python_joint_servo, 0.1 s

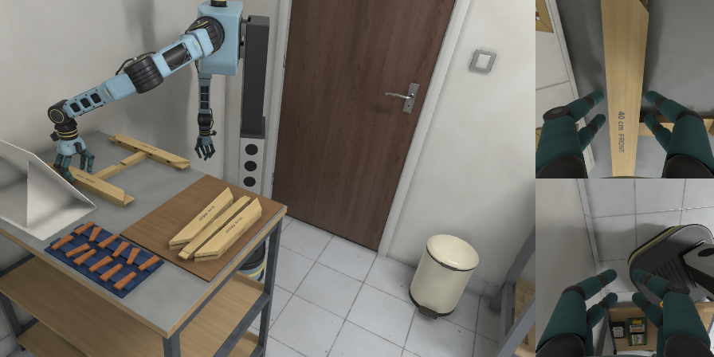R joints 22 32 -117 56 -162 20 130, 149 -281 572, 0 0 -100, -83 56 0, 20, tips 19 -18 131, 19 18 131, -19 18 131, -19 -18 131. L joints 67 58 -96 64 -91 63 -112, 490 455 887, -2 1 -100, -49 -87 0, 54, tips 19 35 131, 19 -35 131, -19 -35 131, -19 35 130. Torso joints 832. Base. Camera -119 1603 1634, -4 -85 -53, -100 0 8
right.servo_j([0.379, 0.556, -2.048, 0.985, -2.826, 0.343, 2.270])
right.gripper.move(0.020)
right.move_thumb(0.019, -0.018, 0.131)
right.move_index(0.019, 0.018, 0.131)
right.move_middle(-0.019, 0.018, 0.131)
right.move_ring(-0.019, -0.018, 0.131)
left.servo_j([1.172, 1.018, -1.677, 1.124, -1.585, 1.098, -1.962])
left.gripper.move(0.054)
left.move_thumb(0.019, 0.035, 0.131)
left.move_index(0.019, -0.035, 0.131)
left.move_middle(-0.019, -0.035, 0.131)
left.move_ring(-0.019, 0.035, 0.130)
torso.move(0.832)
base.move(0.000, 0.000, 0.000)

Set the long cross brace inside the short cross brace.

right.move_index(0.019, 0.018, 0.132)
right.move_middle(-0.019, 0.018, 0.132)
right.move_ring(-0.019, -0.018, 0.132)
left.servo_j([1.230, 1.078, -1.663, 1.214, -1.600, 1.170, -1.935])
left.move_ring(-0.019, 0.036, 0.131)
